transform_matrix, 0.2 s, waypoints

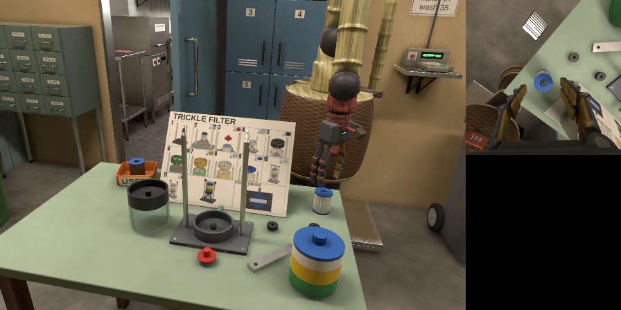R 435 -68 128, -1 -1 -100, 60 -80 0, 78. Camera 1337 -331 572, -92 -3 -40, -5 100 4
matrix: 0.798 0.603 -0.012 0.435 0.603 -0.798 -0.005 -0.068 -0.012 -0.003 -1.000 0.128; gripper: 0.078

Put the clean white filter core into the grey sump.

matrix: 0.798 0.602 -0.004 0.434 0.602 -0.798 -0.004 -0.068 -0.006 0.001 -1.000 0.112
